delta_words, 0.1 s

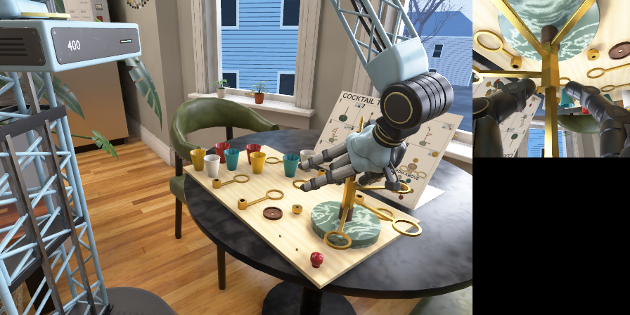R 285 357 663, -7 84 54, -100 -5 -6, 39, tips 0 -33 176, 30 124 158, 0 29 178, -30 120 161. Base. Camera 513, 0 41 91, 100 1 0

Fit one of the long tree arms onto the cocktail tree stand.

R up 5 near 6 tipleft 2 open 6t500494502i500501499m500500500r500505496 B500500500
